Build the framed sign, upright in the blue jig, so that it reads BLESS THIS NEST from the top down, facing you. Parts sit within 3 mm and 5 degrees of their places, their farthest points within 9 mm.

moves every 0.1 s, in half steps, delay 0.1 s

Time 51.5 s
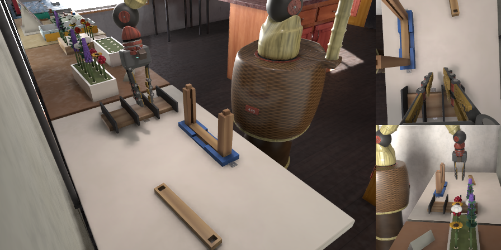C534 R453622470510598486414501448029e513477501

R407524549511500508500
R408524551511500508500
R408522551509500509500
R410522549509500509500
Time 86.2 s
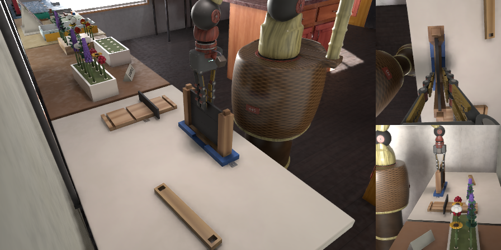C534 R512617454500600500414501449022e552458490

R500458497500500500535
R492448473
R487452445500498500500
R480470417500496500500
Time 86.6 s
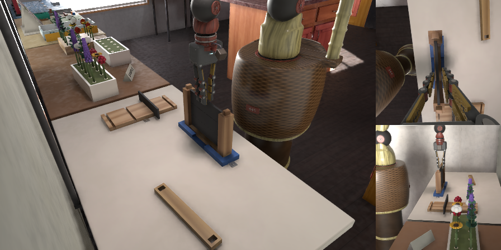C534 R511609450500600500414500449022e556456492

R476492402500494500500
R476506398
R476510398498496499500
R478518402498496499500
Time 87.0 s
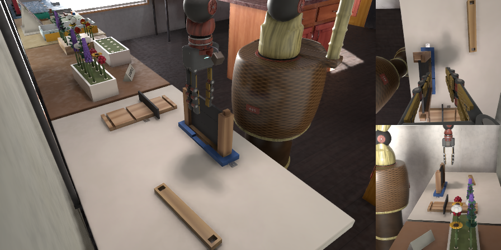C534 R506608428500600501416501446050e551462479

R479528405497496500500
R479538407497494500500
R478544409
R478552413497496500500
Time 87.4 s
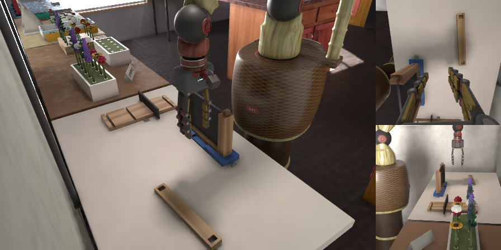C534 R501616407501600502418502442057e545474464

R480558417496496502500
R482564421496496502500
R481564423497496500500
R481564426497496500500
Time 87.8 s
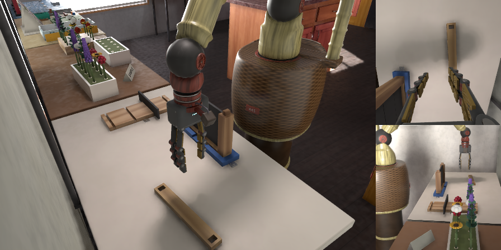C534 R497629388501600501420501440057e539490449

R482562431497496500500
R485554448497496500500
R490542466
R496528485496498502500
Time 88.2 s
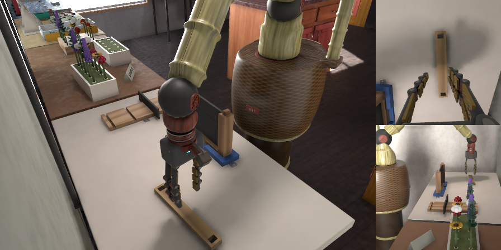C534 R493642374501600502422502438057e536505440

R498514499
R499504504
hold
hold
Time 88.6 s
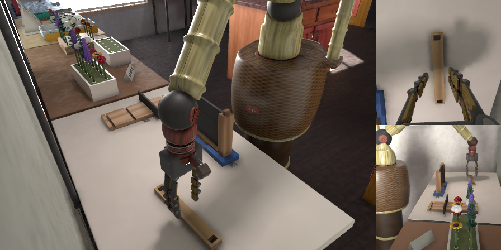C534 R493646372500600500422500437057e535506439

R498510503498500499500
R498520503
R497528505
R498528503
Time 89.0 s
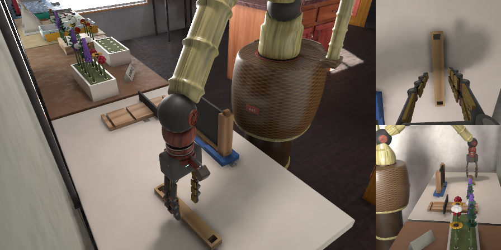C534 R492649373501600500422501437057e534509439

R500526503
R500518503
R500506503
hold
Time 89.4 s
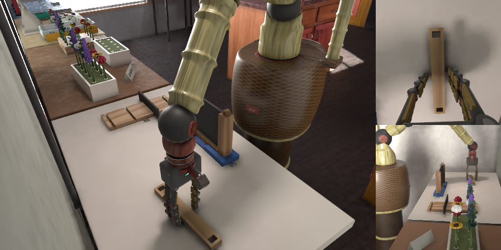C534 R492655373501600500422501437057e533513438

hold
R499496502500500500460
R499496502500500500460
R500496503500500500460
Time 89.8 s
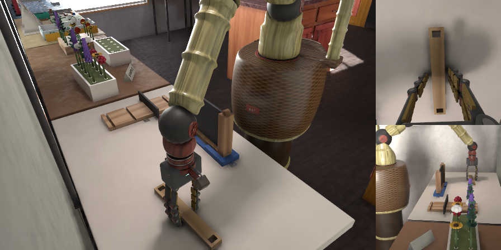C534 R492655373501600500422500437057e533513437

hold
hold
R500496503500500500460
R500496503500500500460
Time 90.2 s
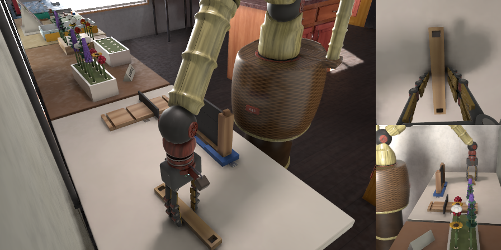C534 R492655373501600500422501437045e533513437

R500498503497500500460
hold
R500496503500500500500
hold
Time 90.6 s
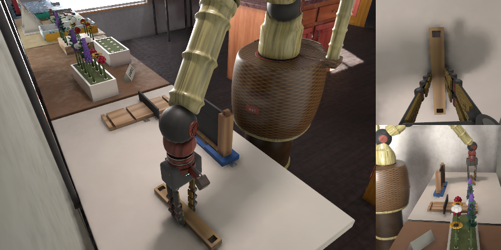C534 R492655373500600499422500437035e533513438

hold
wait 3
R499496504
hold
hold
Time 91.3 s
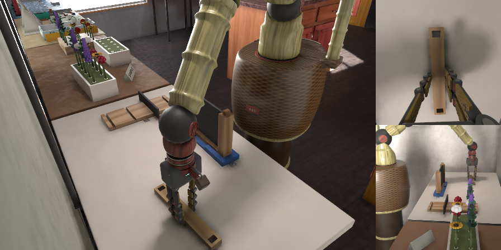C534 R492655373501600499422500437035e533512438

hold
R500476503
R501454508
R507434529498502499500
R513426555498504499500
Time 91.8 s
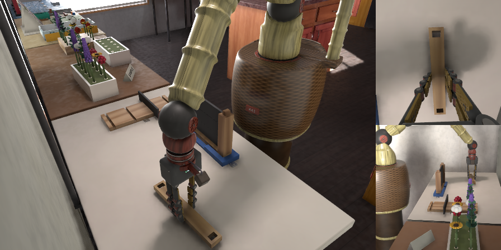C534 R492649374500600499422500437035e535505441

R516426575500504500500
R520432587503504500500
R520436590501504498500
R520436590501504498500
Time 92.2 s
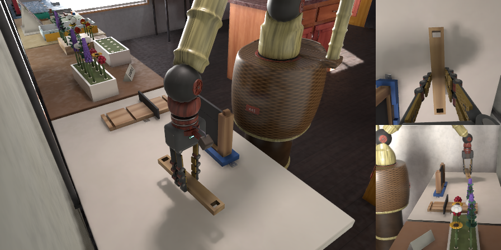C534 R496634390500600498420499440035e539487453

R520436590504504498500
R522436591504504498500
R523438592501504498500
R523438592501504498500
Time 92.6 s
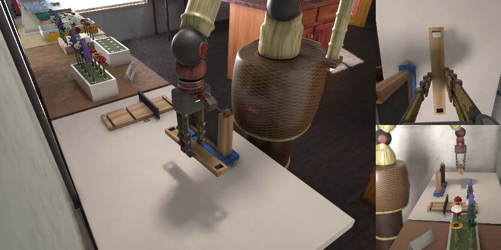C534 R501621409500600498418499442035e545471468

R521438593503504500500
R519440594503506500500
R521446595
R522450598502504497500
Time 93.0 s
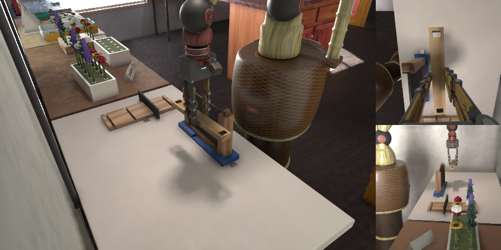C534 R506608429500600498416499445035e554460485

R520462600502504497500
R520478597503504500500
R517498580503504500500
R513512558
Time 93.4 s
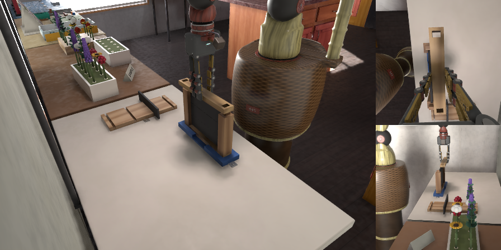C534 R511602449501600498415500448035e561453498

R507518532
R502514511
R500506503
hold
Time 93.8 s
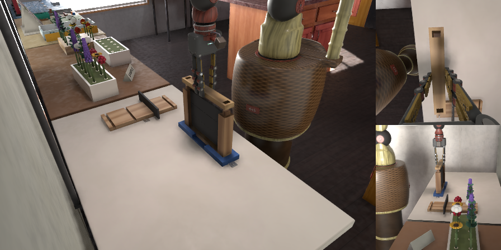C534 R512606455501600499414501448035e560454498

hold
hold
hold
hold
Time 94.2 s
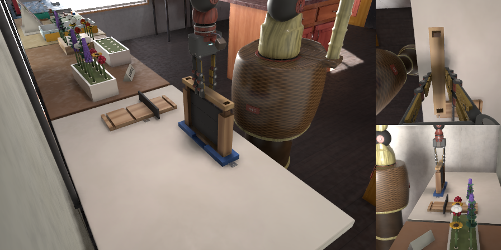C534 R512606455501600499414501448035e560454498

R499498502497500500500
R499498502496502499500
hold
R500498503498500499500
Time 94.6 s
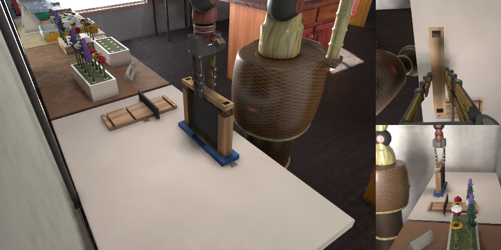C534 R512606455502600497414500449035e560454499

R500500503
R500502503
R502504501
R502504501
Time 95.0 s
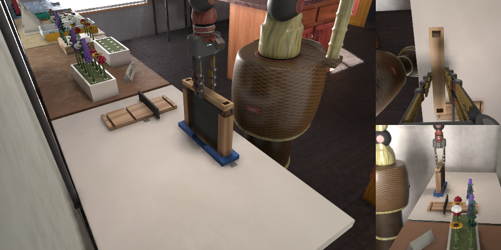C534 R512607455502600497414500449035e559454498

R502504501
R502504501
R502504501
R502506501
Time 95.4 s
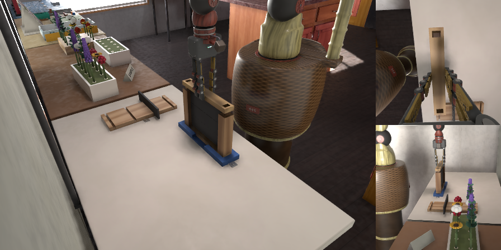C534 R512608454502600497414500449035e558455497

R502508501
R500510503502500501500
R502510504503500502500
R502512504
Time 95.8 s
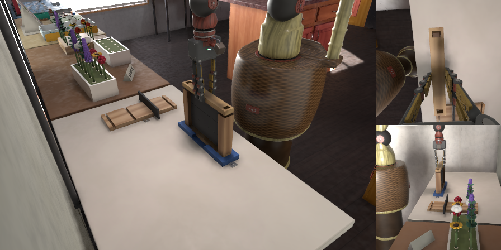C534 R512610454501600498414500449035e557456496

R502510504502500501500
R500504503
R502504504
hold
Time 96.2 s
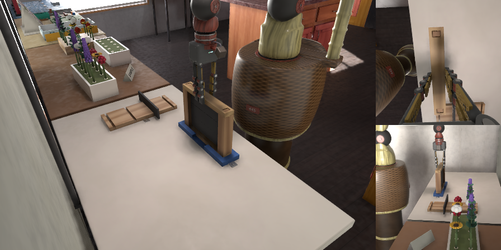C534 R512611454501600499414500449035e557456495

hold
R500502503
R499502504500500500515
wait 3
R500496503
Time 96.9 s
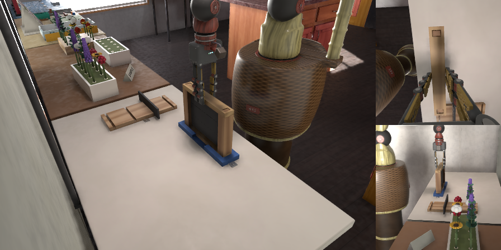C534 R512612455501600499414500449045e556457495

hold
hold
hold
hold
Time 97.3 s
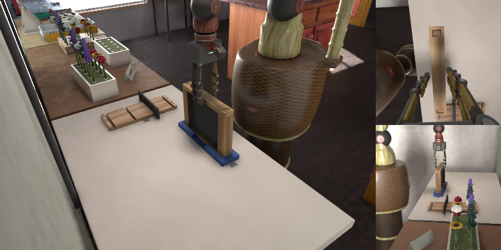C534 R512612455501600499414500449050e557456495

hold
hold
R500480503500500500540
R500458503
R497432500
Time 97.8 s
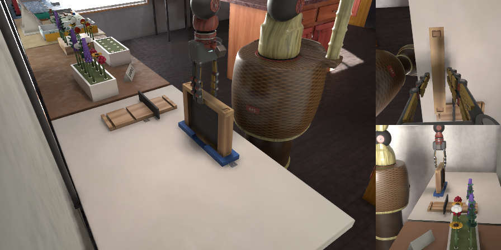C534 R512608454500600499414500449050e559455497

R493418500
R483414493
R476422488
R476440488
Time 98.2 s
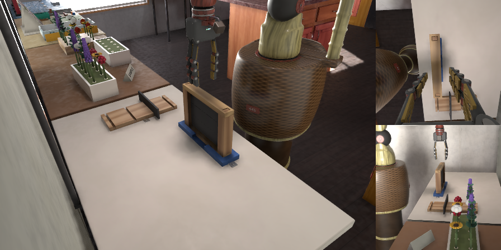C534 R509590453500600499414500449070e567450504

R484462491
R494480498
hold
hold
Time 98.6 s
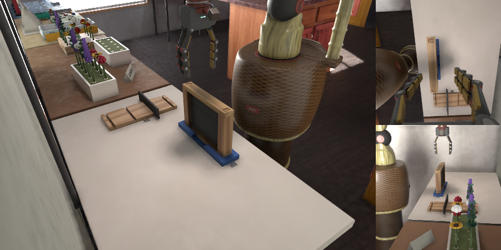C534 R506586451501600499414500449090e568450505

hold
hold
hold
R499498502
hold
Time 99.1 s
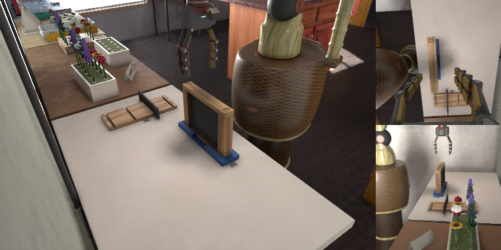C534 R506586451501600499414500449090e568450505

R500498503
hold
hold
hold
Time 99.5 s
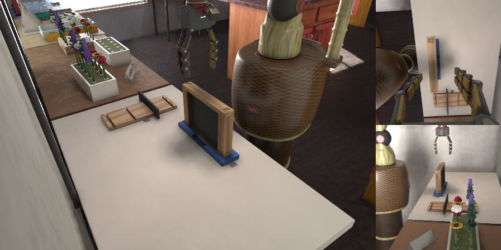C534 R506586452501600499414500449090e568450505

hold
hold
hold
hold
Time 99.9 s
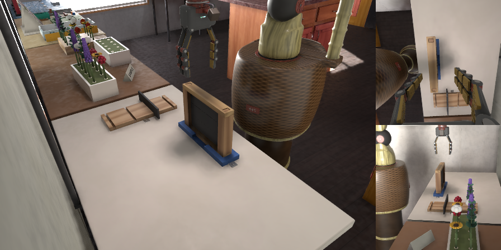C534 R506586452501600499414500449090e568450505

done
